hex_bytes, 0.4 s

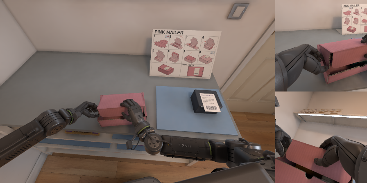R -66 499 307, -62 52 59, -5 -77 63, 31, tips 14 19 104, 18 62 105, 4 63 105, -11 72 102, -23 69 92. L -199 538 313, 61 78 10, 16 0 -99, 22, tips 14 -22 105, 17 -57 105, 3 -57 105, -11 -58 102, -23 -59 92. Base. Head -11 50. Camera 623, 0 77 64, 100 0 0

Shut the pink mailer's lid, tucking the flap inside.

7DC730833A0E73F94AA6780B7D880680381C8008028188058008008008017F48008167FC7D2800800800A947EA81C7F7800800800800800800800800800800800800800800800800800
